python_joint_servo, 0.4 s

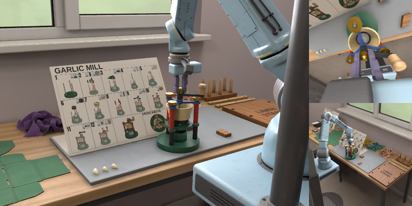R joints -45 33 -51 120 24 51 -39, 480 50 970, 1 0 -100, -8 -100 0, 17. Torso joints 533. Base. Camera -412 693 1252, 81 -50 -29, -52 -85 1
arm.servo_j([-0.793, 0.574, -0.893, 2.092, 0.418, 0.898, -0.674])
arm.gripper.move(0.017)
torso.move(0.533)
base.move(0.000, 0.000, 0.000)

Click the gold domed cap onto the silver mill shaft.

arm.servo_j([-0.788, 0.580, -0.886, 2.095, 0.429, 0.889, -0.677])
arm.gripper.move(0.010)
